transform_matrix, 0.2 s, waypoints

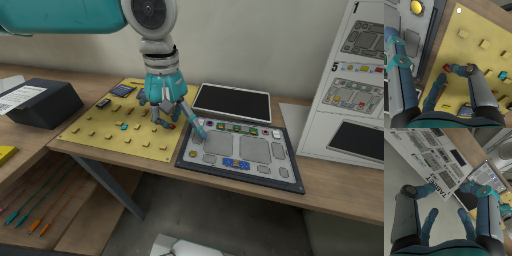R 442 -182 382, 10 -26 -96, 1 97 -26, 60, tips 0 -37 123, 36 0 123, 0 36 123, -36 0 123. L 393 126 21, 0 0 -100, -93 38 0, 13, tips 0 13 123, 93 0 112, 0 -13 123, -96 0 108. Base. Head 13 46. Camera 156 18 259, 68 16 -72, 22 -97 0
right matrix: -0.995 0.014 0.103 0.442 -0.012 0.966 -0.257 -0.182 -0.103 -0.256 -0.961 0.382; gripper: 0.060; thumb: 0.000 -0.037 0.123; index: 0.036 0.000 0.123; middle: 0.000 0.036 0.123; ring: -0.036 0.000 0.123
left matrix: -0.379 -0.925 0.003 0.393 -0.925 0.379 0.002 0.126 -0.003 -0.002 -1.000 0.021; gripper: 0.013; thumb: 0.000 0.013 0.123; index: 0.093 0.000 0.112; middle: 0.000 -0.013 0.123; ring: -0.096 0.000 0.108
base: 0.000 0.000 0.000
head: 0.227 0.797

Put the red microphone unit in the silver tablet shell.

right matrix: -0.995 0.015 0.103 0.441 -0.013 0.966 -0.257 -0.182 -0.104 -0.256 -0.961 0.382; thumb: 0.000 -0.036 0.123; index: 0.037 0.000 0.123; middle: 0.000 0.037 0.123; ring: -0.037 0.000 0.123
left matrix: -0.371 -0.929 0.002 0.393 -0.929 0.371 0.002 0.126 -0.003 -0.001 -1.000 0.015; thumb: 0.000 0.014 0.123; index: 0.096 0.000 0.108; ring: -0.097 0.000 0.109
head: 0.224 0.795
